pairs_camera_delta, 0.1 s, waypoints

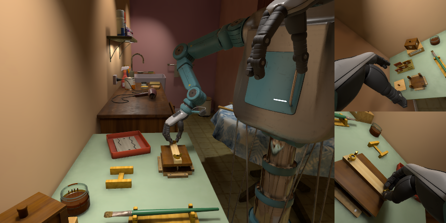R 28 129 970, -1 96 27, -98 4 -19, 11, tips 15 33 124, 24 58 125, 7 60 125. L 179 -69 342, -1 96 28, 88 -12 45, 96, tips 15 12 123, 21 -106 124, 4 -106 125. Base. Camera 1279, 1 -96 -28

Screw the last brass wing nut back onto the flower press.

R: position x=-2 y=+1 z=+0 rotation rx=-0.1 ry=+21.0 rz=+6.1 grip=-1 thumb thumb_x=+0 thumb_y=+1 thumb_z=+0 index index_x=+0 index_y=+1 index_z=+1 middle middle_x=+0 middle_y=-2 middle_z=+0 | L: position x=+0 y=+1 z=+0 rotation rx=+0.0 ry=+0.0 rz=+0.1 | base forward=+0 left=+0 turn_left=+0.0
